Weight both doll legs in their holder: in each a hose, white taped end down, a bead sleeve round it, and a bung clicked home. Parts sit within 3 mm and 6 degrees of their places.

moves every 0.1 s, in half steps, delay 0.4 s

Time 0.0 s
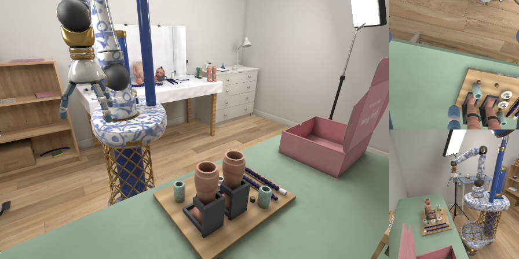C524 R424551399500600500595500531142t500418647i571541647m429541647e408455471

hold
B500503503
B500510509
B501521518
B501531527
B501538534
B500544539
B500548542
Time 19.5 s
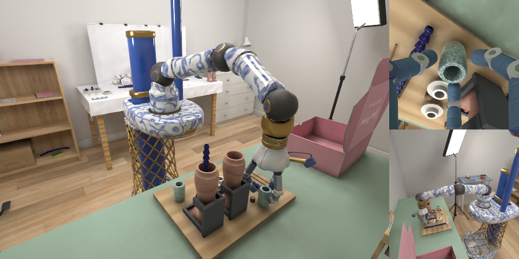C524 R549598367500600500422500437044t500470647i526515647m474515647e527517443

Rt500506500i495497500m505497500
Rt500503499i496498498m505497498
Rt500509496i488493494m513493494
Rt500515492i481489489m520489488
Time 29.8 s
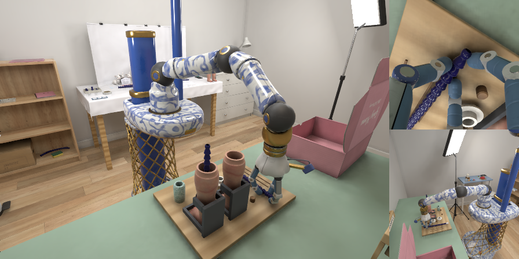C524 R556608376505600503419506442025t500489647i521514647m479514647e531519447

R497446499498498497500t500509496m500497500
R495416499493494488500
R486396497487492478500e482412532
R481390495482490471500e471402536
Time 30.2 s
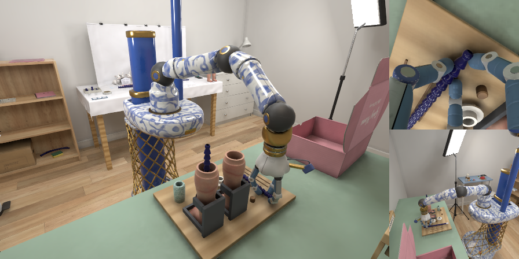C524 R555604375505600503419506442025t500492646i521516647m478517647e531518448

R480394494481490469500e459404532
R477404493481490469500e450412525
R474412492480490470500e446420523
R471420494480490470500
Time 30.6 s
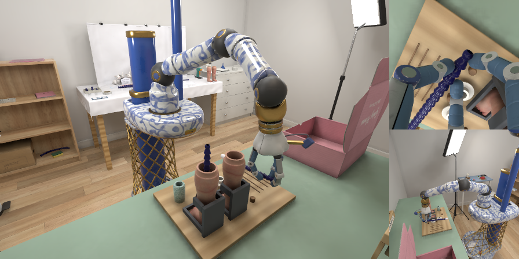C524 R553585375520598495423512437025t500492646i521516647m478517648e527500454

R468426494480490470500
R467432492478490471500
R466434495478490471500
R463436497478490471500
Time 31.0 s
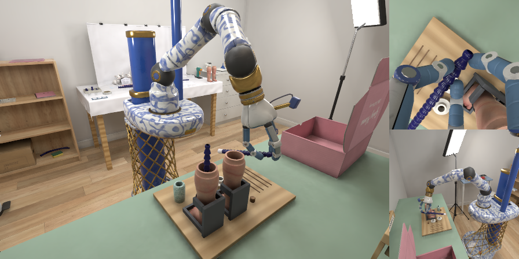C524 R548566373543589483432519429025t500492646i521516647m478517648e515482459

R461438498478490471500
R461440498476490472500e452474506
R460438499476490472500e456480505
R457436502476488472500e457482502
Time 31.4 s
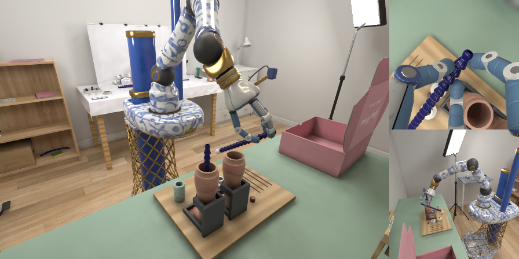C524 R540549372565571472444520420025t500492646i521516647m478517648e501470462

R458436504475488471500
R458434504475490471500
R460434503476492472500
R461436505476492472500
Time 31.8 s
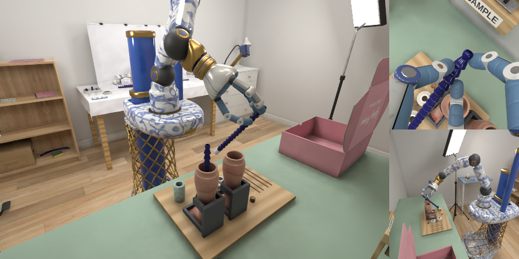C524 R533537372578553467453517413025t500492646i521516647m478517648e490465463

R464440503474490472500
R468450501474492472500
R471460499476494472500
R479474496481496476500
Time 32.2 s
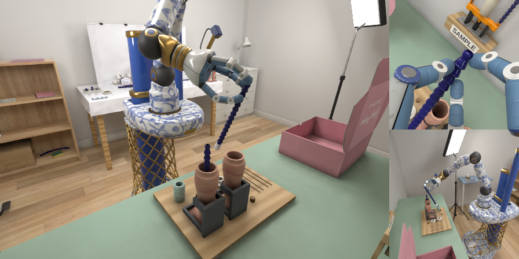C524 R525522373589529465461509408025t500492646i521516647m478517648e483463463

R487488494485496483500
R495496496492498491500
hold
hold
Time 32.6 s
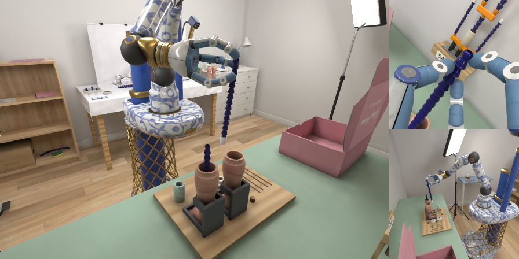C524 R519512373594505467467499406025t500492646i521516647m478517648e481465458

hold
R514504485
R525512471
R523534472503500501500
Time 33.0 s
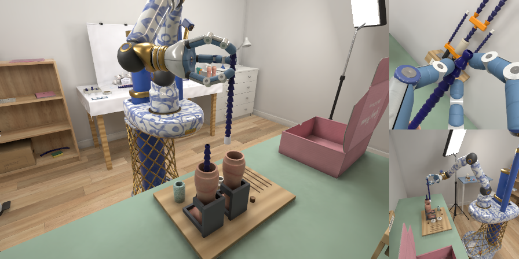C524 R518512373595500467467497406025t500492646i521516647m478517648e481466456

R513556483e526532461
R505568492
R502572496
R500572500
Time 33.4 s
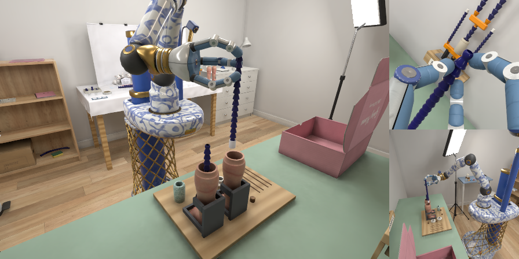C524 R522515368595500468468498405025t500492646i521516647m478517648e483469452

R499572503
R500560500
R500546500
R500526500
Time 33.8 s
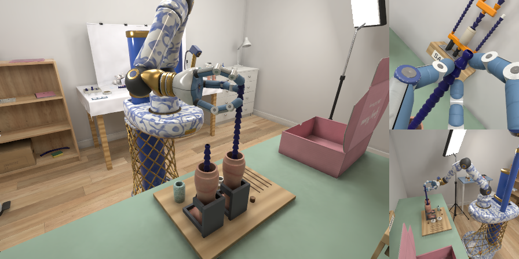C524 R523530367595500468468498405025t500492646i521516647m478517648e488476443

hold
hold
hold
R498514501
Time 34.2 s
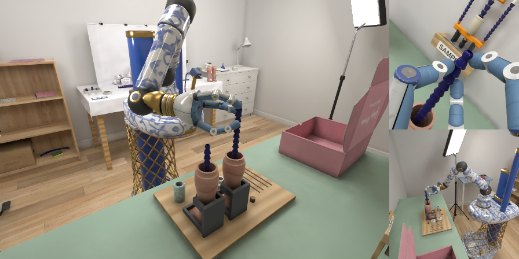C524 R523541367595500468468498405025t500492646i521516647m478517648e489482437

R498530501
R500538500e511526479
R500536500e512528481
R500536500
R500536500
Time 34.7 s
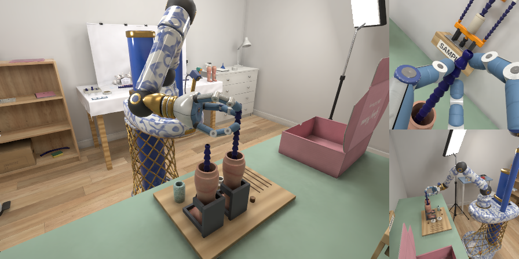C524 R522543367595500468468498405025t500492646i521516647m478517648e489484435

R500536500e491518482
R500530500e482512483
R498518501e487504489
hold
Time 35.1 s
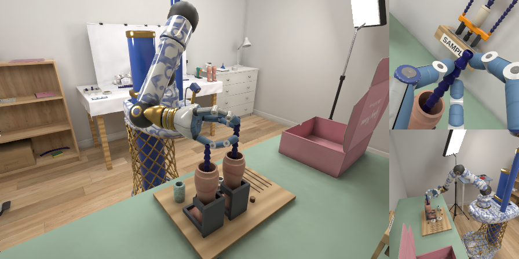C524 R523551367595500468468498405025t500492646i521516647m478517648e491490431

hold
hold
R498498497t500504498i500498500m500497500
R496496493t500499500i499500500m501500500
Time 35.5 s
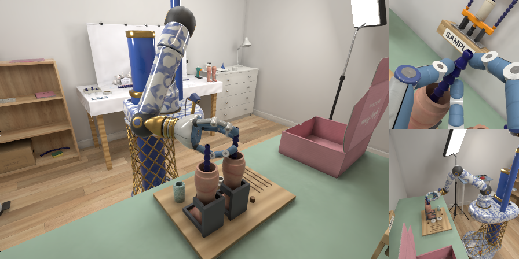C524 R523556367595500468468498405025t500492646i521516647m478517648e488491429

R495496491i501500500m499500500
R496494493t500499500i502501500m498501500
R494494494t500498500i503501500m497501500
R490490499t500498500i504501500m497501500
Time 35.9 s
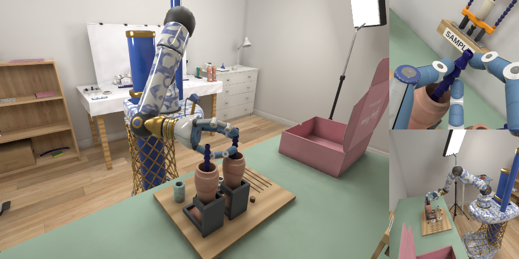C524 R522556366595500468468498405026t500491646i521516647m478517648e488491429

R474480507t500486500i509503500m493502500
R456472512501500502500t500481500i509503499m492502499e469474511
R449480508504500514500i506501500m494500499e462464518
R450492502507498526500i501499500m498498499
